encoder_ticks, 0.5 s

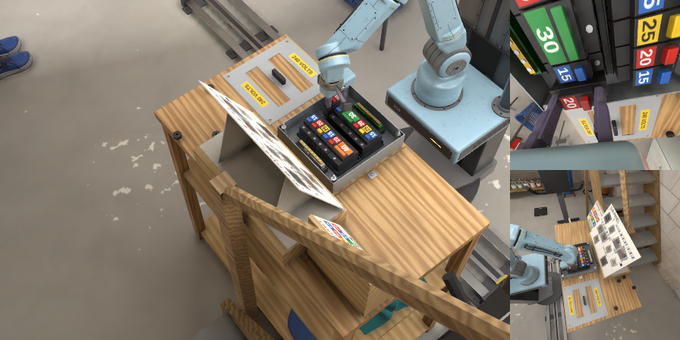R joints 17 15 6 119 -16 54 66, 452 -80 99, 0 0 -100, 100 0 0, 43. Torso joints 452. Base. Camera 1255 812 1613, -27 -47 -84, -81 59 -6
2240,2213,2118,3405,1864,2660,2799,43,452,0,0,2048

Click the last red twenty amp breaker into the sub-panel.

2238,2237,2118,3427,1887,2605,2813,34,452,0,0,2048
